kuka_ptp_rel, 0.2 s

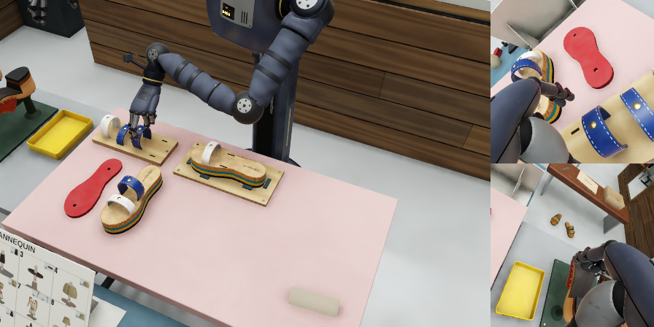R joints 3 110 11 116 95 -61 32, 469 -392 1203, 0 0 -100, 100 0 0, 96, tips 15 -12 123, 21 106 124, 4 106 125, -13 107 122, -28 104 102. L joints 49 -3 -76 95 10 -108 86, 462 -101 918, 0 1 -100, -98 -21 0, 94, tips 15 8 124, 24 -101 125, 7 -102 125, -10 -40 66, -21 -39 60. Torso joints 755. Base. Camera 1164 813 1919, -55 -41 -73, -60 80 1

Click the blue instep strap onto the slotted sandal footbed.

R: PTP_REL {A1 0.13, A2 -0.08, A3 -0.08, A4 0.06, A5 -0.05, A6 -0.06, A7 0.01}
L: PTP_REL {A1 2.45, A2 -1.55, A3 -4.95, A4 -5.40, A5 3.07, A6 4.34, A7 4.50}
L: GRIP(94.1)
